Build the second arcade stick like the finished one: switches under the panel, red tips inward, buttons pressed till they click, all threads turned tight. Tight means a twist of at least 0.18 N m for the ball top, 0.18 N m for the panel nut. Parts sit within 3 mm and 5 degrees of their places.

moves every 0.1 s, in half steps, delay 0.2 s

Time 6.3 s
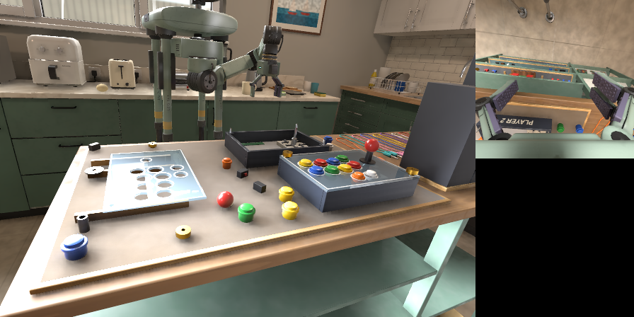C521 R535539541500600500588500547120e526502627

hold
B504500499
B514502497
B527504494
B540505490
B550505488
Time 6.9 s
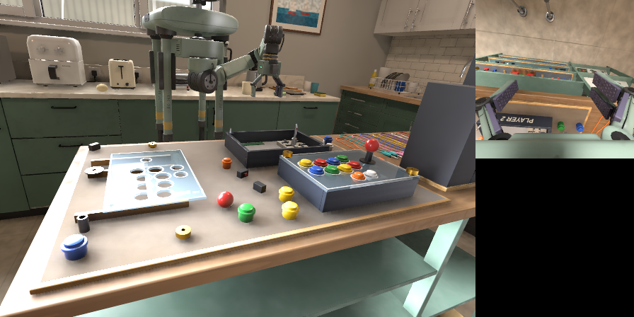C521 R536538537500600500588500547120e527503625

B557506487
B560507486
B560507486
B557507486
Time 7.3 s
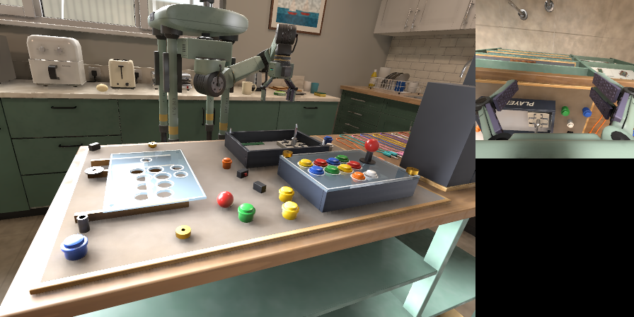C521 R547539511500600500590500543120e543503597

B551506488
B542505490
B530503493
B516502496
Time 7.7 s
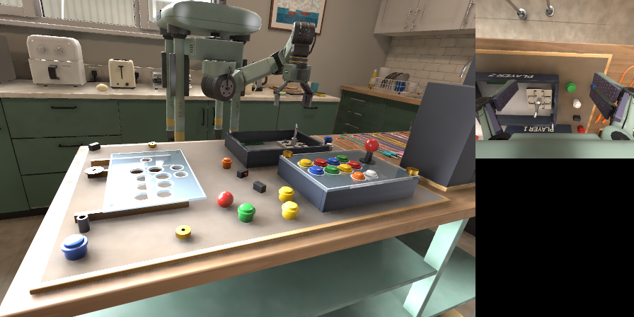C521 R556539490500600500592500540120e552502579

hold
hold
hold
hold
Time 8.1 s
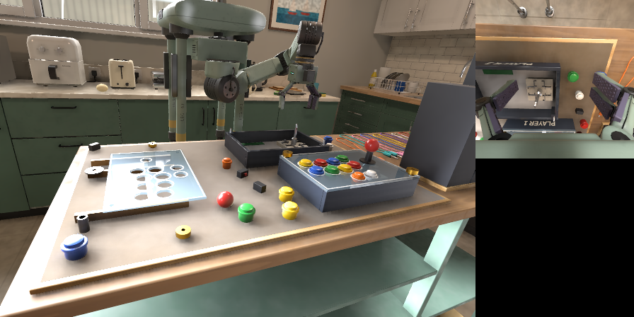C521 R558539484500600500592500539120e557502570

hold
hold
R472492486500502500460
R443482470500502500460
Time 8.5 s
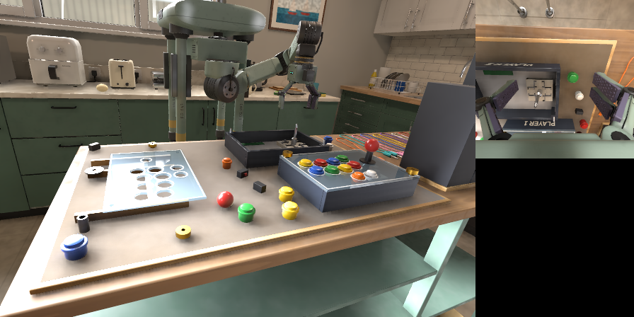C521 R558539484500600500592500539120e557502571

R417474457500504500460e509452454
R400470450500506500460e514448438
R395470446500506500460e531468415
R392472445499504503460e542486393
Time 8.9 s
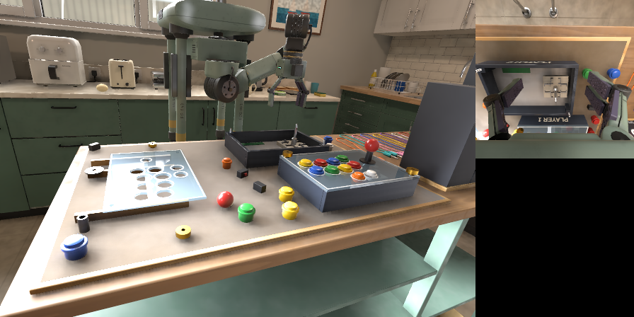C521 R544535476501600500593499537103e558496564

R389474442499504503460e544492371
R391476443501506502460e534492358
R391476443501506502466e512476359
R390480444499506503500e494470364
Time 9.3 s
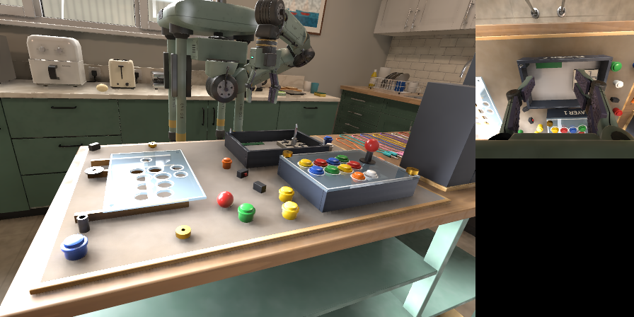C521 R520528464501600500594499533067e566491542

R390482444e484478358
R389484442498506501500e473488346
R387488439498506501500e459496342
R388490441499506503500e446506347
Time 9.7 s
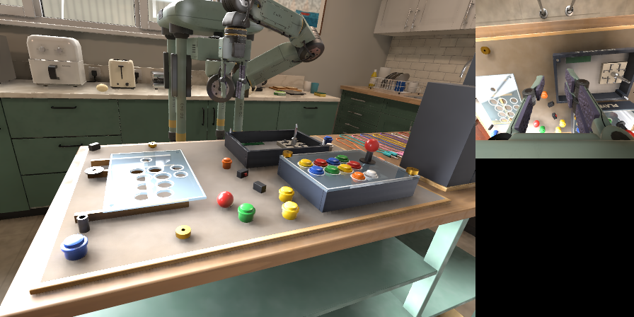C521 R496524452500600500596499529038e565485511

R389490442e434516349
R393492442498504501500e425508375
R410496451498504501500e428500410
R430496463498504501500e442512427
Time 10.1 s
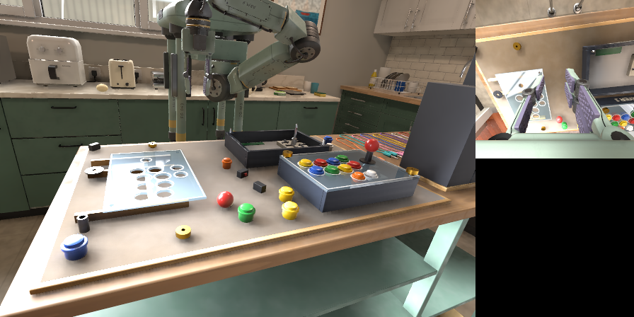C521 R472522439500600501597500525038e553485477

R461498478e468516454
R488502491
hold
hold
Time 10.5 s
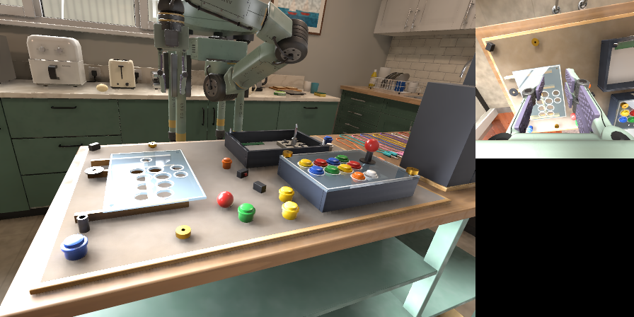C521 R459521433500600500597499523038e541486461

R472510499498486501500
R442522498498472501500e460498469
R414534497500462500500e437514443
R398544497501452502500e421520434
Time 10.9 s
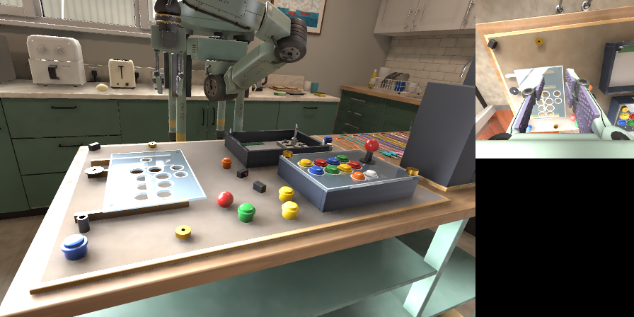C521 R455523433500600499595500530038e539486460

R393550497500450500500e413528433
R394554499500450500500e413522445
R394560499499452503500e413522454
R398562497499452503500e412532457
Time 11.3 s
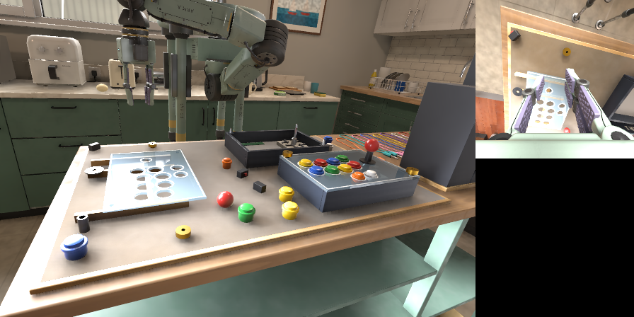C521 R433532432500600500580500561038e523490447

R403566498499454503500e415530465
R409568497498458501500
R421560498498464501500
R442546498499472503500
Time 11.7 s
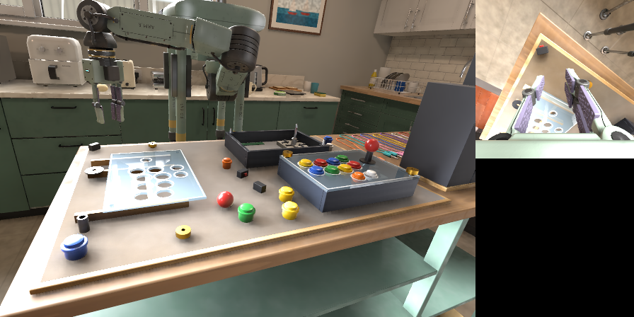C521 R411547431500600500553500585038e503495437

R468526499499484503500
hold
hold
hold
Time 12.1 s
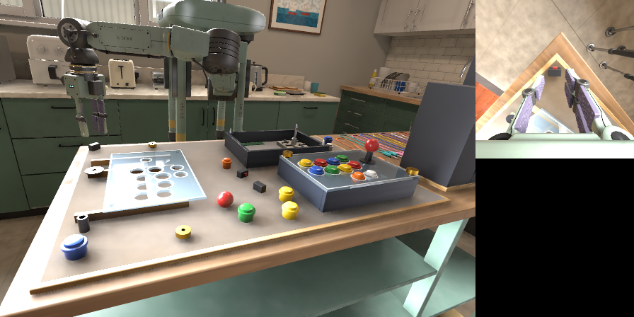C521 R401555431500600500538500593038e491498435

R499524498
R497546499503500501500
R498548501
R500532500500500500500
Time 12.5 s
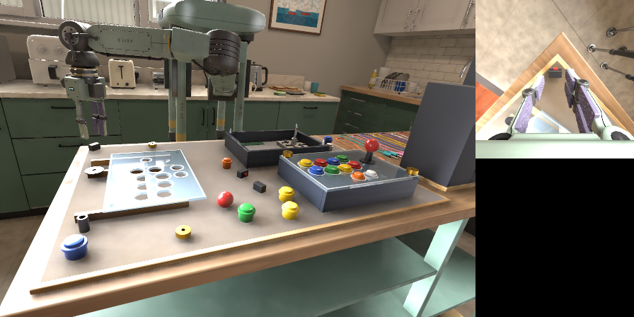C521 R401558431500600500538500593038e491498435

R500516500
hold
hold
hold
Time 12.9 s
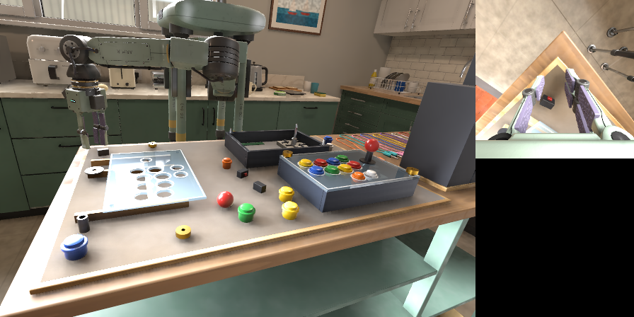C521 R401564431500600500538500593038e491502433

R500482500
R500464500
R500456500
R500460500
R500478500
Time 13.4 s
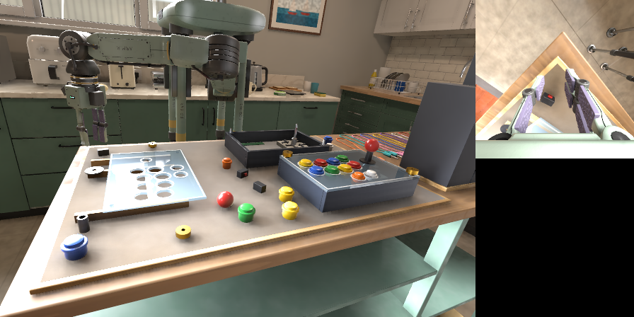C521 R401561431500600500538500593038e491500434

R501492502
hold
hold
R510502490499516498500
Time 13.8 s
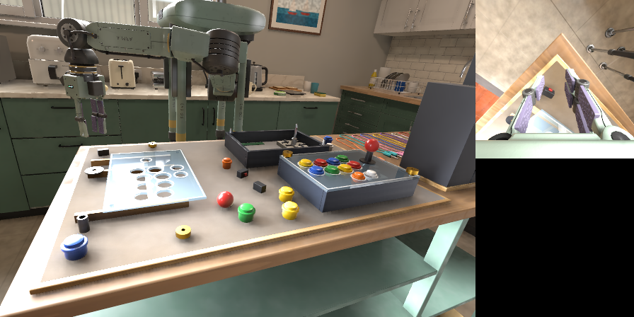C521 R401555431500600500538500593038e491498435

R522504479499536498500
R534510470500550500500
R541514466500558500500
R537516471500554500500
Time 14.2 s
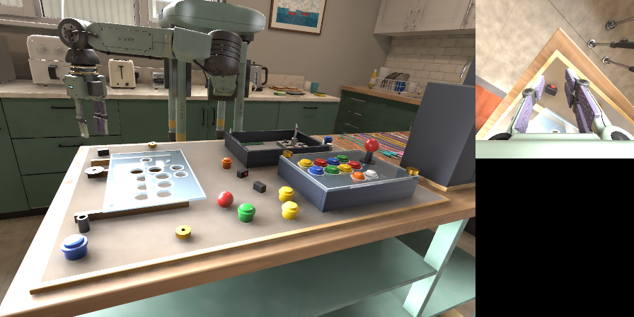C521 R404556428500600500554500584038e495501434

R529518477500544500500
R514530488500524500500
R504540495
R500528500
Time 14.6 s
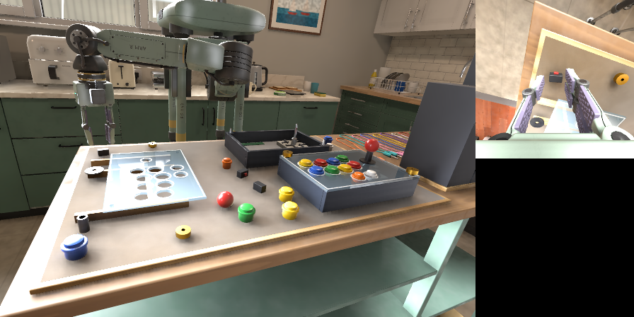C521 R411559423500600500579500561038e500505434

hold
hold
R500500500
R500500500500500500480
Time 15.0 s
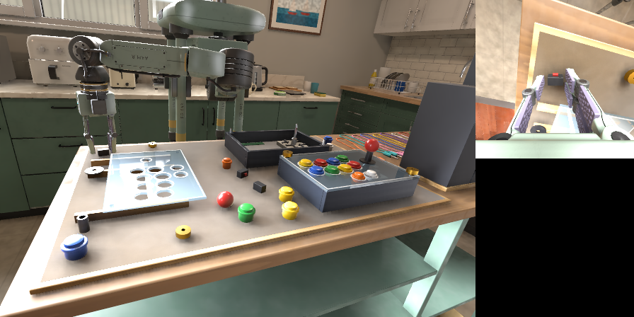C521 R411564422500600500581500558038e501507433

hold
hold
hold
hold
hold
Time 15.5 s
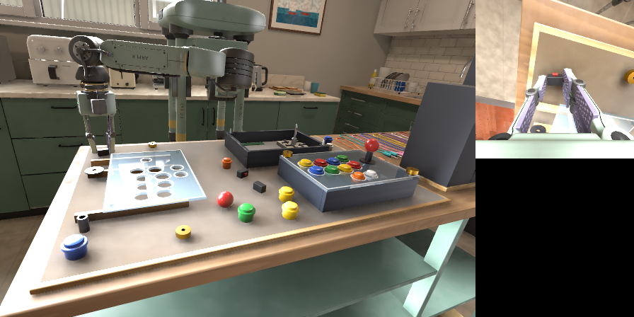C521 R411564422500600500581500558028e501507433

hold
hold
R500498500
R500480500
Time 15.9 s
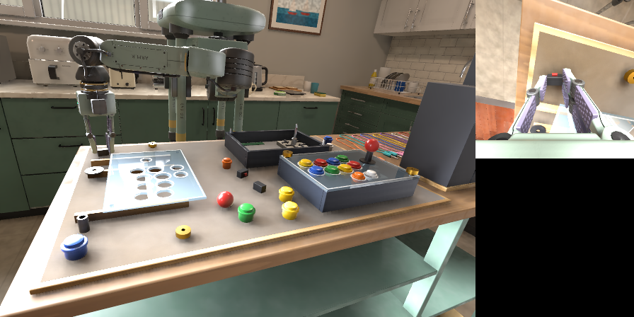C521 R411564422500600500581500558027e501507433

R505462502500498500500
R540462510500490500500
R578472521500480500500
R605476529500472500500
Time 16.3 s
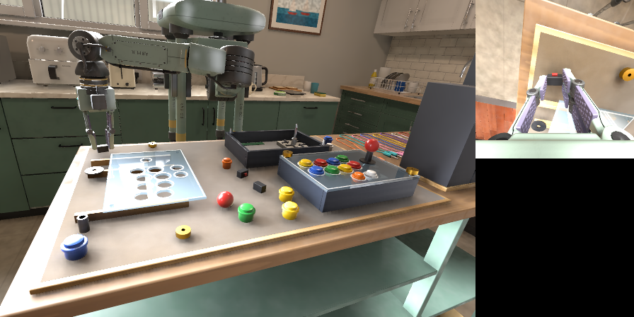C521 R412560422500600500581500559027e501505433

R615476531502470499500
R618474531502470499500
R620474532502470499500
R620476532501468497500
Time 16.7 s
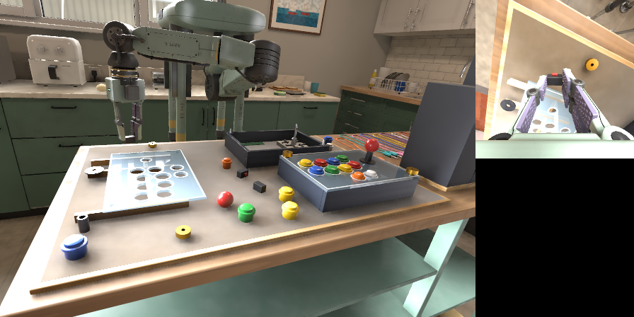C521 R435554429499600499567501575027e528501444

R620478532502468499500
R620480532502470499500
R623480533502470499500
R618482533504470498500
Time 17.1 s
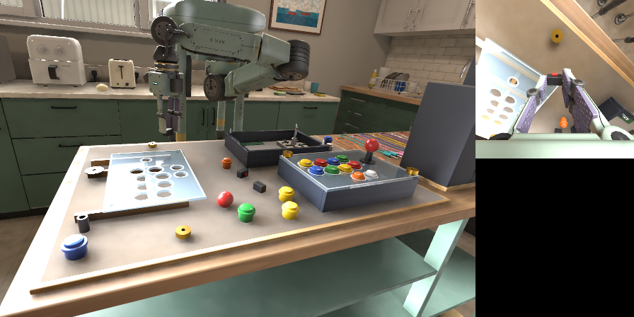C521 R458549435499600499550501587027e545500457

R620482532502468499500
R618484531502468499500e561498628
R620484532502470499500e549492640
R620486532501470497500e537494642
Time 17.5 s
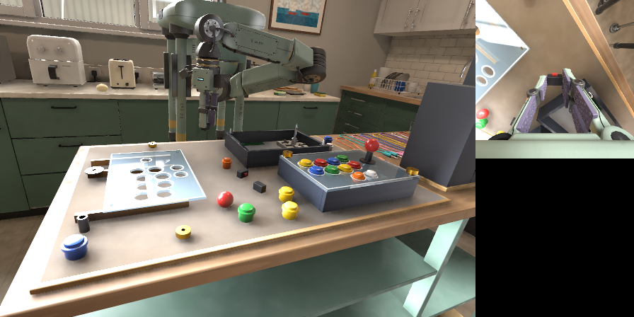C521 R485545442499600499528501596027e565503481

R620488532501468497500e520490642
R623488533502468499500e511498637
R623486533500468500500e496492630
R625486532499468498500e487492619
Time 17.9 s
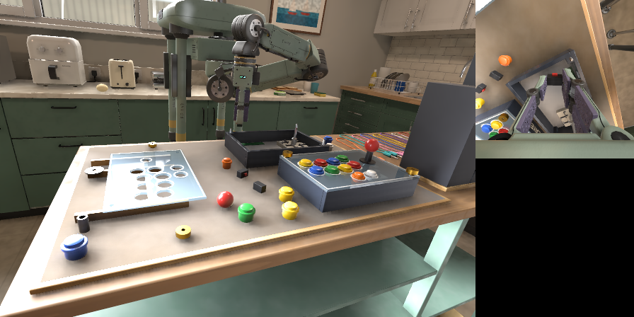C521 R511542450500600500505500600027e573502512

R622484531501468497500e485496597
R622484531502470499500e474482590
R618488531500470500500e472482574
R602498528499474498500
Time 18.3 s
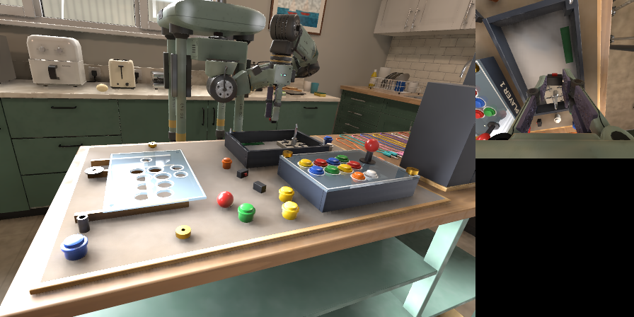C521 R537539457500600499482500598027e571501537

R580514520501480497500
R542544509501490497500
R513566502
R502550499
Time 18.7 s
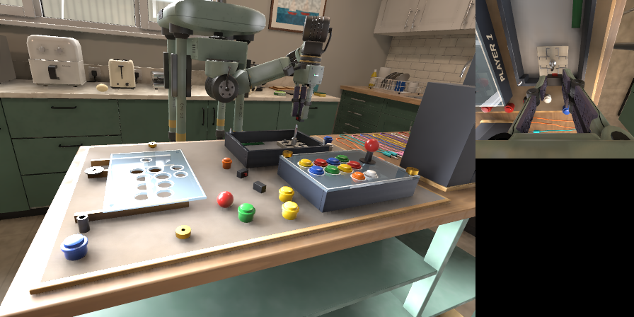C521 R559539463500600500463500593027e567501550

R499518498
hold
R500500500
R502504499
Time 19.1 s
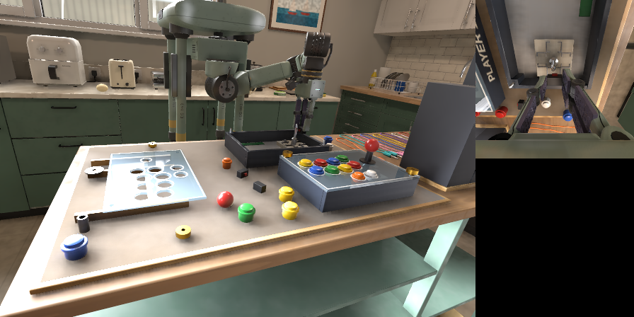C521 R560548463501600500462500593027e568506551

R501520497501500502500
R500536496
R501536497
R502528499
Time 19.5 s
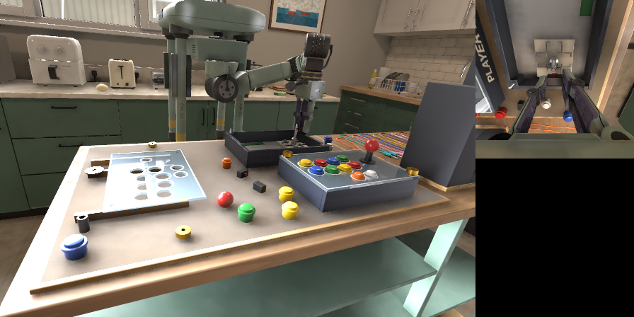C521 R561550463500600500462500593027e569507551

R500522500
R500518500
R500512500
hold
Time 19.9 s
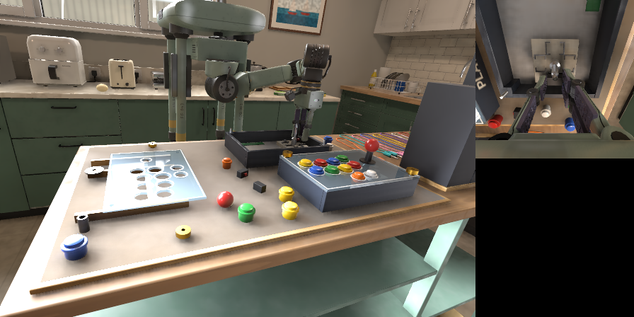C521 R561557463500600500462500593027e570510551

hold
R500508500
R503504501
R501504502
R499502503
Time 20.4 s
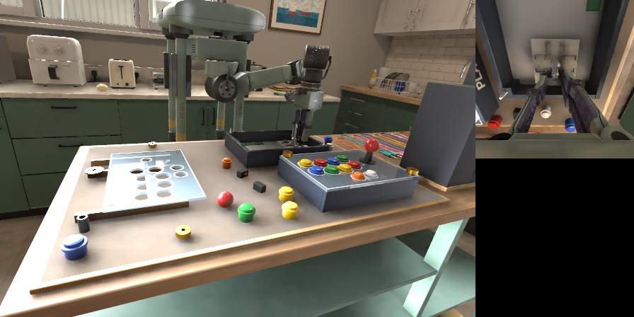C521 R561557463500600500462500593027e570510551

R496498502
R496498500
R496500497
hold
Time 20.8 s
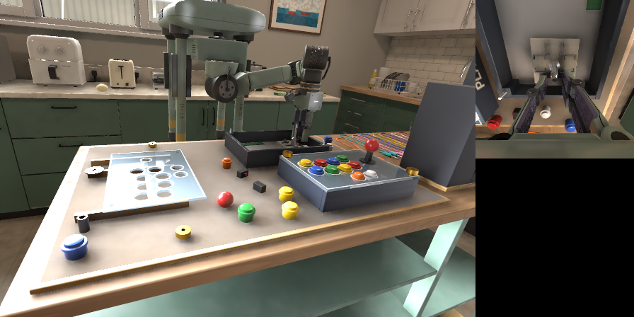C521 R561557463500600500462500593027e569510552

R500500496
hold
R502500499
hold
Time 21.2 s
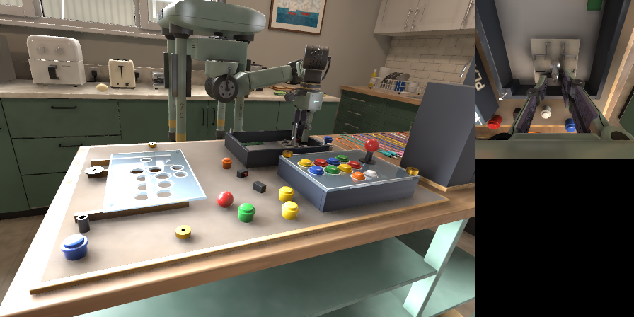C521 R561557462500600501462500593027e570510551

R500504500
R498506501
R498506501
hold
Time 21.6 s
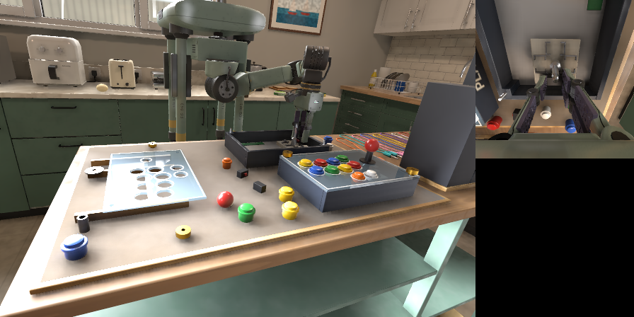C521 R561558462500600500462500593027e570510551

hold
R500502500501500502511
hold
hold
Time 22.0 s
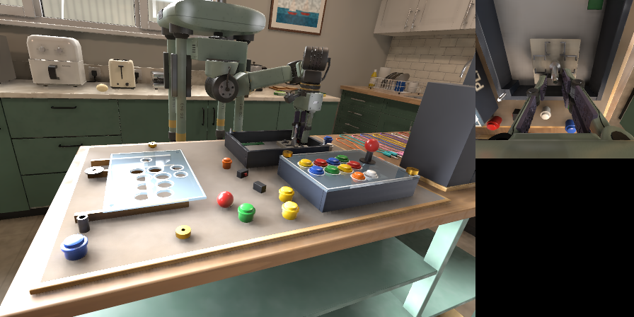C521 R561558463500600500462500593027e570511551

hold
R500482500
R500454500
R497428495
